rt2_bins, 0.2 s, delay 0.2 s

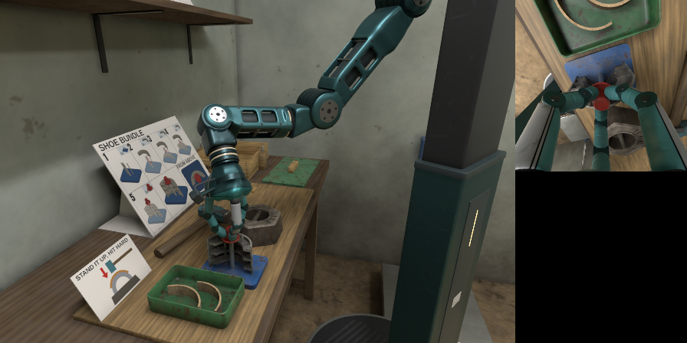R 136 493 121, 0 0 -100, 97 -24 0, 13, tips 0 -13 151, 12 7 152, -16 9 152. Base. Camera -413 839 501, 74 -58 -35, -62 -79 -2

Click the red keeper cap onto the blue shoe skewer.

0 128 128 126 128 128 128 221 128 129 127 128 128 127 128 128 127 128 128 128
